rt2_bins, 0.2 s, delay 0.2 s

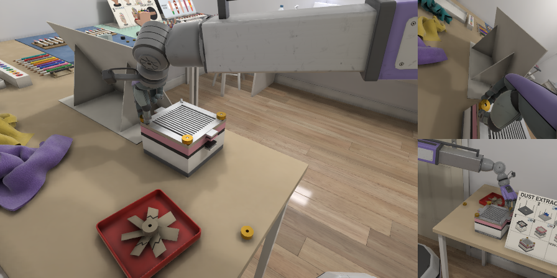R 808 113 878, 0 1 -100, 81 -59 -1, 17, tips 15 30 121, 24 63 123, 6 62 123, -8 28 67, -16 30 58. Base. Camera 391 517 1216, 40 -71 -58, -85 -52 5

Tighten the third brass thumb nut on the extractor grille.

0 129 128 129 128 128 52 248 128 128 128 128 128 128 128 128 128 128 128 127 128 128 128 128 128 128
